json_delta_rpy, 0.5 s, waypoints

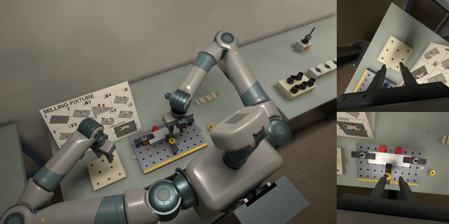R 356 5 159, 0 0 -100, -13 -99 0, 43. L 405 351 157, 0 0 -100, 82 58 0, 48. Base. Camera -58 341 1136, 45 -31 -83, -51 -86 4

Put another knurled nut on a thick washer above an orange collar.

{"right": {"position": {"x": 39.7, "y": -151.4, "z": 19.5}, "rotation": {"roll": -0.1, "pitch": 0.0, "yaw": 31.3}, "grip": 0.36}, "left": {"position": {"x": 0.3, "y": -1.3, "z": 0.4}, "rotation": {"roll": 0.1, "pitch": 0.0, "yaw": 0.0}}, "base": {"forward": 0.0, "left": -0.1, "turn_left": 0.0}}
